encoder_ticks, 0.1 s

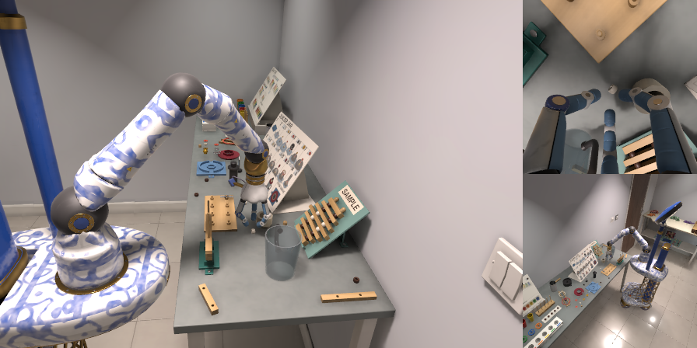R joints -19 40 16 97 -15 45 24, 480 251 54, 0 -1 -100, 95 32 0, 31, tips 0 -24 146, 20 12 146, -20 11 146. Torso joints 572. Base. Camera 340 -676 701, 15 88 -45, 99 -14 5
1831,2500,2233,3154,1877,2563,2318,31,0,-24,146,20,12,146,-20,11,146,572,0,0,2048

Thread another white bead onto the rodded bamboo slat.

1811,2519,2213,3164,1882,2532,2372,24,0,-20,145,15,9,144,-15,8,144,572,0,0,2048
